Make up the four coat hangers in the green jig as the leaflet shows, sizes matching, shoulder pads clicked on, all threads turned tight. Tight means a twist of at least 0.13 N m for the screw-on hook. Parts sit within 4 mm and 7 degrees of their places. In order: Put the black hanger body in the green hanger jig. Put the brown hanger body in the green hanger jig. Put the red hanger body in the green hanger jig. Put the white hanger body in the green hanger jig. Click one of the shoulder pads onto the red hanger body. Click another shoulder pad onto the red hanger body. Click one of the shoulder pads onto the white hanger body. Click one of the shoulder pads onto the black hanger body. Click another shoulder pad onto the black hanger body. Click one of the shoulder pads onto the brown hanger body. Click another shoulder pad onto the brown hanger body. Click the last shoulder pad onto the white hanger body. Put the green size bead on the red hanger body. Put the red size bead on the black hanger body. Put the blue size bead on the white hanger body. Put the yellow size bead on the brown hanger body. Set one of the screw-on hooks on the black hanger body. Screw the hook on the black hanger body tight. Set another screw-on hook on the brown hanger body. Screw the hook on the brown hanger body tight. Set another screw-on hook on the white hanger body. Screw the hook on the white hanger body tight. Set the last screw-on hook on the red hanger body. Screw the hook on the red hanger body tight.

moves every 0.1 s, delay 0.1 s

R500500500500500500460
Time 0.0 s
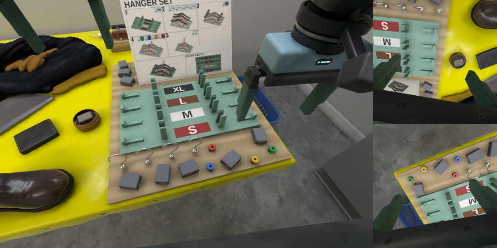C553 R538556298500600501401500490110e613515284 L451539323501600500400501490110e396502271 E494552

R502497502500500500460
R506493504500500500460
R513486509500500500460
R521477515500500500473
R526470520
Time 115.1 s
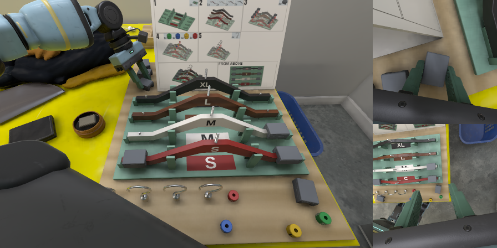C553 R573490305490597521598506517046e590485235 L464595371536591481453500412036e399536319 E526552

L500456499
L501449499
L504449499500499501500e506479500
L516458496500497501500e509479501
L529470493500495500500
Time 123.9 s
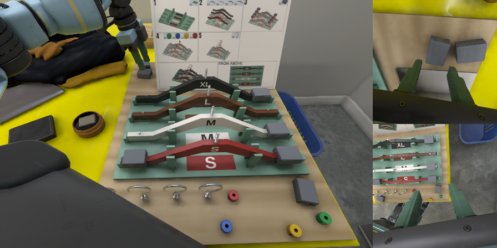C553 R573489305490597521598506517046e590485235 L463588387520598497516500599044e410537324 E526552

L501518500
L500519500
L500517500
L500513500
L500508500
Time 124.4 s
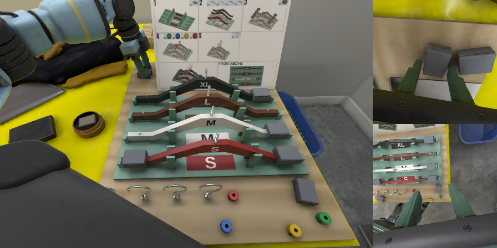C553 R573490305490597521598506517046e590485235 L463597387520598497516500599044e410539324 E526552

hold
hold
L500500500500500500460
L500500500500500500460
L500500500500500500462
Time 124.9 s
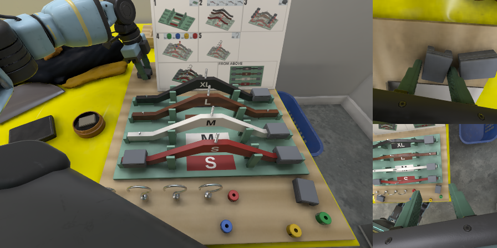C553 R573490305490597521598506517046e590485235 L463599387520598497516500599036e410540324 E526552

hold
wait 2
L500493500
L498486498
L493480490500499500500
L490478480500497500500
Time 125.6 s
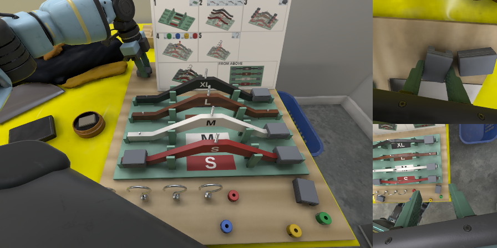C553 R573490305490597521598506517046e590485235 L463596387520598497516500599036e410539324 E526552

L493481468500496500500e467490486
L501485458500496500500e467492484
L509487453499495500500e474493486
L515487452499495500500
L519487452499495500500
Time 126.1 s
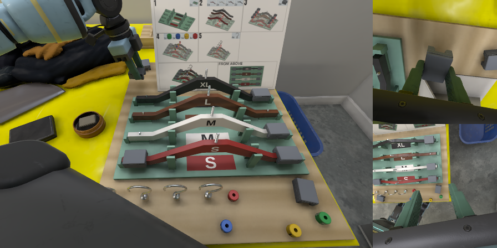C553 R573490305490597521598506517046e590486235 L462587369521598499509499600036e394536317 E526552

L520488454499495500500
L525490463500496500500
L528493474500496500500
L524498486
L516501495499499500500e510496506
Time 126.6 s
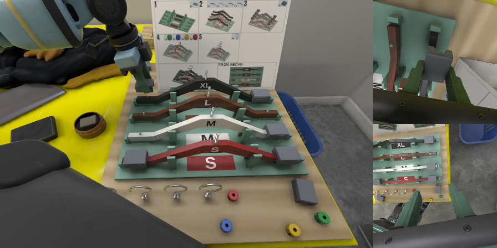C553 R573491305490597521598506517046e591486235 L475581347520598501499500600036e393534316 E526552

L508502499
L502501500500499499500
hold
hold
L495505500
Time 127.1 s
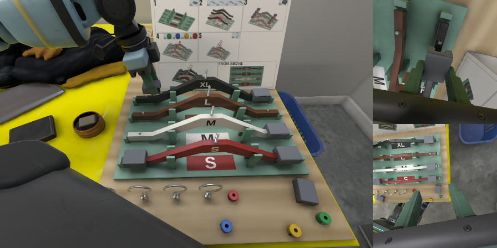C553 R573490305490597521598506517046e590485235 L478581346521598500498500600036e394533317 E526552

L489510500
L487514499
L488515499
L493515500500501501500
L497513500
